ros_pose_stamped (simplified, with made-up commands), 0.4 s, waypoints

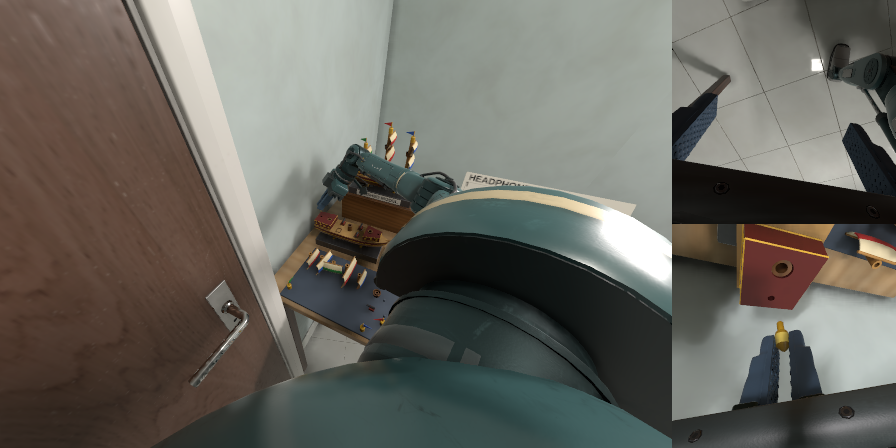R 539 -504 158, 38 43 -82, -73 68 1, 11. L 76 426 76, -1 1 -100, -1 -100 -1, 110. Base. Head -49 41. Camera 85 -63 625, 49 -57 -66, -75 -66 0
right_pose: {position: {x: 0.5390, y: -0.5044, z: 0.1581}, orientation: {x: -0.379, y: 0.875, z: 0.126, w: 0.273}}
right_gripper: {position: 0.0107}
left_pose: {position: {x: 0.0761, y: 0.4259, z: 0.0762}, orientation: {x: -1.000, y: 0.004, z: 0.006, w: 0.007}}
left_gripper: {position: 0.1100}
base: {forward: 0.0000, left: 0.0000, turn_left: 0.000}
head: {pan: -0.854, tilt: 0.722}

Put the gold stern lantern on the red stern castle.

right_pose: {position: {x: 0.5431, y: -0.5059, z: 0.1549}, orientation: {x: -0.381, y: 0.874, z: 0.120, w: 0.276}}
right_gripper: {position: 0.0078}
left_pose: {position: {x: 0.0757, y: 0.4259, z: 0.0762}, orientation: {x: -1.000, y: 0.004, z: 0.005, w: 0.007}}
base: {forward: -0.0002, left: 0.0000, turn_left: 0.000}
